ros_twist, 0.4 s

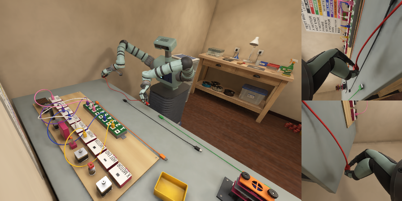R 625 -344 64, 6 -61 -79, 98 -11 16, 4, tips 13 27 104, 15 50 105, 5 37 55. L 630 203 65, 4 61 -79, -98 -13 -15, 4, tips 13 -26 104, 13 -50 105, 5 -37 55. Base. Camera 1245 729 565, -67 -53 -51, -67 73 12

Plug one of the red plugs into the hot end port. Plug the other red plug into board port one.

right_twist: {linear: {x: -0.027, y: 0.076, z: 0.058}, angular: {x: 0.63, y: -0.58, z: -0.60}}
right_gripper: {position: 0.000}
right_thumb: {thumb_x: 0.000, thumb_y: 0.000, thumb_z: 0.000}
right_index: {index_x: 0.000, index_y: 0.000, index_z: 0.000}
right_middle: {middle_x: 0.000, middle_y: 0.001, middle_z: -0.002}
left_twist: {linear: {x: 0.003, y: -0.030, z: 0.058}, angular: {x: -0.60, y: -0.59, z: 0.60}}
left_gripper: {position: 0.000}
left_thumb: {thumb_x: 0.000, thumb_y: 0.000, thumb_z: 0.000}
left_index: {index_x: 0.000, index_y: 0.000, index_z: 0.000}
left_middle: {middle_x: 0.000, middle_y: -0.001, middle_z: -0.002}
cmd_vel: {linear: {x: 0.000, y: 0.000}, angular: {z: 0.000}}
